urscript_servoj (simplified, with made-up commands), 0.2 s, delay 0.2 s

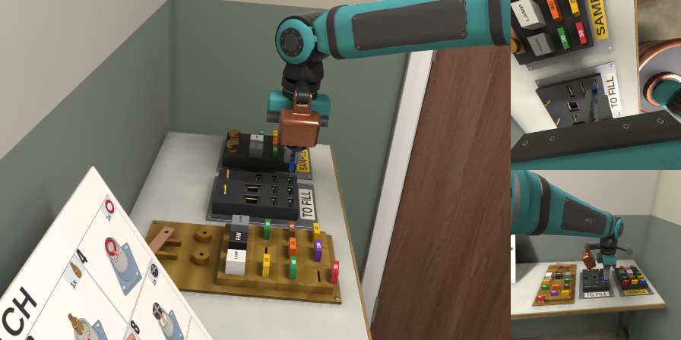R joints 55 -6 114 0 72 -126, 362 -425 81, 0 0 -100, -95 32 0, 8. Camera 710 424 521, -27 -84 -46, -96 27 7
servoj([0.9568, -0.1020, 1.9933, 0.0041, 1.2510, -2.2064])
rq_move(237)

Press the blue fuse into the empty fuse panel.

servoj([0.9562, -0.0951, 2.0089, 0.0042, 1.2280, -2.2055])
rq_move(255)
